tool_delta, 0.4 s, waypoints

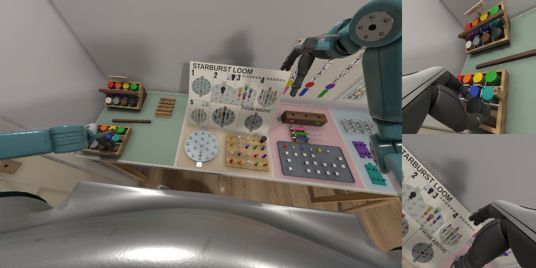R 271 272 351, 0 100 0, 11 0 99, 96, tips 15 -12 123, 21 106 124, 4 106 125. L -400 508 255, 0 100 0, 62 0 -78, 17, tips 15 -24 125, 16 -68 126, 7 -44 65. Base. Camera 603, 0 87 50, 100 0 0

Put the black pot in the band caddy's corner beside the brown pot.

R500500500t500500500 L499499518500500500485t501493499i501507499m500500500 B500500500
